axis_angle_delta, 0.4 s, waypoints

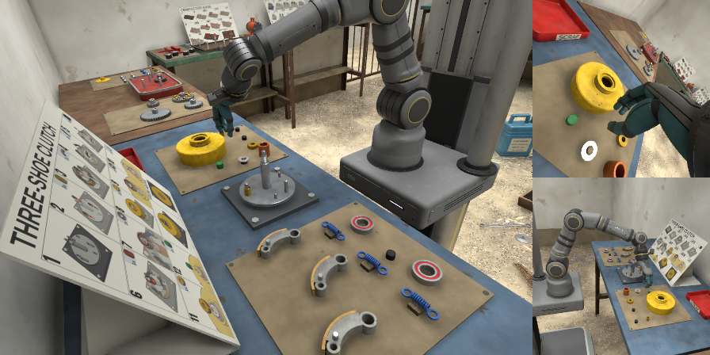R 468 -205 84, -1 -1 -100, 6 -100 1, 22, tips 12 22 104, 20 56 105, 5 57 105. Base. Camera 731 495 405, -39 -75 -54, -86 51 -8

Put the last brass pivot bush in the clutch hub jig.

position: -4.0 -15.2 -3.0; rotation: 0.04 -0.01 -1.00 18.3; gripper: 2.2; thumb: 0.0 0.0 0.0; index: 0.0 -0.1 0.0; middle: 0.0 0.0 0.0
